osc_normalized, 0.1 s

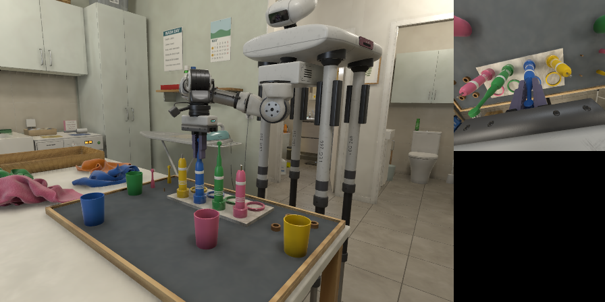R 617 9 177, 1 1 -100, 18 -98 -1, 14. Base. Camera 1090 669 333, -65 -74 -17, -75 66 2

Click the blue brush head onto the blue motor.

[0.000, 0.000, 0.000, 0.000, 0.000, 0.000, 0.51, 0.000, 0.000, 0.000]
